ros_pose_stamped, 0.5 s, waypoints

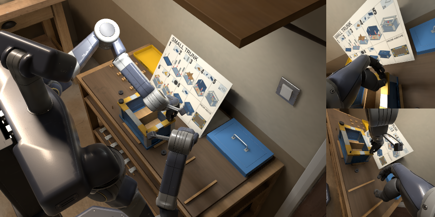R 413 -148 218, 0 0 -100, 77 63 0, 34, tips 15 22 124, 23 71 126, 7 72 125, -10 40 66, -21 39 59. L 518 48 139, 0 0 -100, -90 -43 0, 18, tips 15 -29 124, 24 -62 125, 6 -62 125, -10 -40 66, -21 -39 59. Base. Camera -33 -646 1222, 38 53 -76, 81 -59 0
right_pose: {position: {x: 0.4125, y: -0.1482, z: 0.2177}, orientation: {x: 0.427, y: 0.904, z: 0.002, w: 0.000}}
right_gripper: {position: 0.0339}
right_thumb: {thumb_x: 0.0149, thumb_y: 0.0224, thumb_z: 0.1241}
right_index: {index_x: 0.0235, index_y: 0.0708, index_z: 0.1257}
right_middle: {middle_x: 0.0068, middle_y: 0.0716, middle_z: 0.1254}
right_ring: {ring_x: -0.0099, ring_y: 0.0402, ring_z: 0.0658}
right_little: {little_x: -0.0211, little_y: 0.0393, little_z: 0.0593}
left_pose: {position: {x: 0.5175, y: 0.0479, z: 0.1389}, orientation: {x: -0.846, y: 0.534, z: 0.002, w: 0.000}}
left_gripper: {position: 0.0182}
left_thumb: {thumb_x: 0.0150, thumb_y: -0.0291, thumb_z: 0.1242}
left_index: {index_x: 0.0240, index_y: -0.0624, index_z: 0.1251}
left_middle: {middle_x: 0.0064, middle_y: -0.0621, middle_z: 0.1252}
left_ring: {ring_x: -0.0098, ring_y: -0.0401, ring_z: 0.0659}
left_little: {little_x: -0.0212, little_y: -0.0393, little_z: 0.0592}
base: {forward: 0.0000, left: 0.0000, turn_left: 0.000}

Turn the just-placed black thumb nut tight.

right_pose: {position: {x: 0.4121, y: -0.1485, z: 0.2179}, orientation: {x: 0.427, y: 0.904, z: 0.001, w: 0.000}}
right_gripper: {position: 0.0342}
right_thumb: {thumb_x: 0.0150, thumb_y: 0.0220, thumb_z: 0.1249}
right_ring: {ring_x: -0.0100, ring_y: 0.0402, ring_z: 0.0653}
right_little: {little_x: -0.0217, little_y: 0.0393, little_z: 0.0586}
left_pose: {position: {x: 0.5171, y: 0.0482, z: 0.1390}, orientation: {x: -0.743, y: 0.669, z: 0.003, w: 0.000}}
left_gripper: {position: 0.0000}
left_thumb: {thumb_x: 0.0180, thumb_y: -0.0571, thumb_z: 0.1132}
left_index: {index_x: 0.0219, index_y: -0.0484, index_z: 0.1201}
left_middle: {middle_x: 0.0058, middle_y: -0.0480, middle_z: 0.1190}
left_ring: {ring_x: -0.0097, ring_y: -0.0400, ring_z: 0.0599}
left_little: {little_x: -0.0200, little_y: -0.0394, little_z: 0.0551}
base: {forward: 0.0000, left: 0.0001, turn_left: 0.000}
